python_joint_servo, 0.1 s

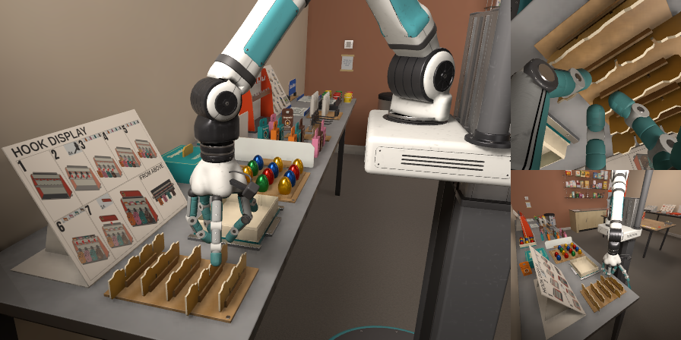R joints -47 35 106 0 40 47, 417 382 107, 0 0 -100, 100 -1 0, 24, tips 0 -20 146, 109 -35 131, 12 16 147, -12 16 147, -109 -35 131. Torso joints 694. Base. Camera 170 1031 467, 25 -91 -32, -96 -27 1
arm.servo_j([-0.817, 0.612, 1.842, 0.003, 0.690, 0.821])
arm.gripper.move(0.024)
arm.move_thumb(0.000, -0.020, 0.146)
arm.move_index(0.109, -0.035, 0.131)
arm.move_middle(0.012, 0.016, 0.147)
arm.move_ring(-0.012, 0.016, 0.147)
arm.move_little(-0.109, -0.035, 0.131)
torso.move(0.694)
base.move(0.000, 0.000, 0.000)

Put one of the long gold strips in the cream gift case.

arm.servo_j([-0.823, 0.684, 1.765, -0.004, 0.688, 0.840])
arm.move_index(0.111, -0.036, 0.129)
arm.move_middle(0.012, 0.016, 0.146)
arm.move_ring(-0.012, 0.016, 0.146)
arm.move_little(-0.111, -0.036, 0.129)
